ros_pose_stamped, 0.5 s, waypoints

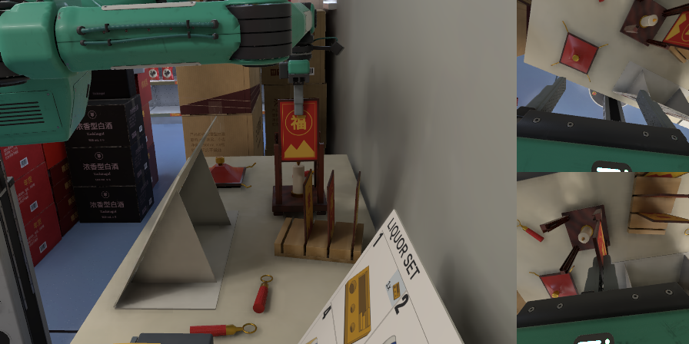R 630 18 279, 0 0 -100, -25 -97 0, 3. L 508 216 398, 0 0 -100, 0 -100 0, 110. Base. Camera 321 -1038 528, 18 92 -35, 98 -20 -4
right_pose: {position: {x: 0.6302, y: 0.0175, z: 0.2795}, orientation: {x: 0.992, y: -0.127, z: 0.000, w: 0.001}}
right_gripper: {position: 0.0030}
left_pose: {position: {x: 0.5079, y: 0.2156, z: 0.3981}, orientation: {x: 1.000, y: -0.001, z: -0.001, w: 0.001}}
left_gripper: {position: 0.1100}
base: {forward: 0.0000, left: 0.0000, turn_left: 0.000}

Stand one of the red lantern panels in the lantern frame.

right_pose: {position: {x: 0.6308, y: 0.0180, z: 0.1893}, orientation: {x: 0.991, y: -0.131, z: -0.002, w: 0.005}}
right_gripper: {position: 0.0004}
left_pose: {position: {x: 0.5083, y: 0.2161, z: 0.3978}, orientation: {x: 1.000, y: 0.000, z: -0.001, w: 0.001}}
base: {forward: 0.0001, left: 0.0003, turn_left: -0.001}
